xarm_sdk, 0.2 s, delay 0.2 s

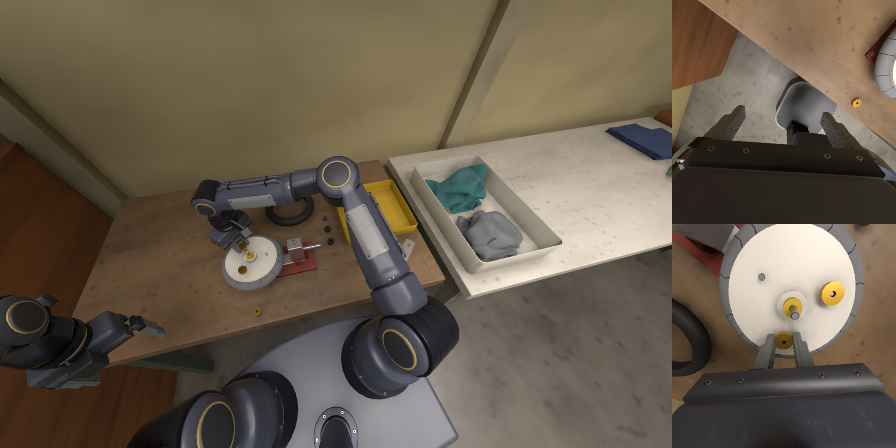R 499 111 888, 0 0 -100, -63 78 0, 25. L 252 338 991, 0 0 -100, 36 -93 0, 110. Base. Camera 41 -26 1508, 55 -23 -80, -38 -92 0
right.set_servo_cartesian([498.6, 111.1, 887.8, 180.0, 0.3, -141.3])
right.set_gripper_position(189)
left.set_servo_cartesian([252.2, 338.1, 991.1, 179.9, -0.2, 20.8])
left.set_gripper_position(850)
base.move(0.0, 0.0, 0.0)

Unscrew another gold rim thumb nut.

right.set_servo_cartesian([498.1, 110.9, 886.9, 180.0, 0.1, -150.6])
right.set_gripper_position(305)
left.set_servo_cartesian([252.3, 337.9, 991.2, 179.9, -0.2, 20.8])
